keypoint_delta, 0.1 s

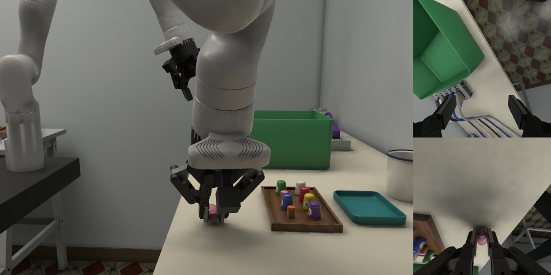R 11 200 511, -5 90 44, -99 -1 -11, 17. L -17 66 1046, 38 93 -1, -75 31 59, 85. Camera 232, 0 19 98, 100 0 0

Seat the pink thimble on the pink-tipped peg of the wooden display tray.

R497473506510500496521505495 L500500500
